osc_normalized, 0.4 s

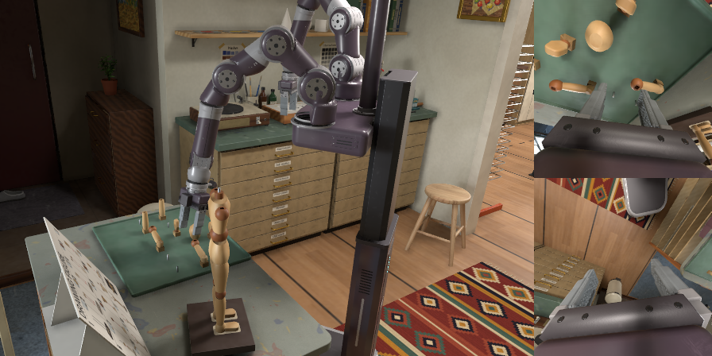R 307 -277 358, 0 0 -100, 0 100 0, 94. L 391 351 97, 6 23 -97, -96 29 1, 56. Base. Camera -294 1412 799, 35 -86 -39, -92 -39 4

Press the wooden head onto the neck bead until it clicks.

[-0.003, -0.002, 0.000, 0.000, 0.000, 0.000, -1.00, 0.154, -0.372, -0.004, -0.040, 0.013, -0.097, -0.19, 0.000, 0.000, 0.000]
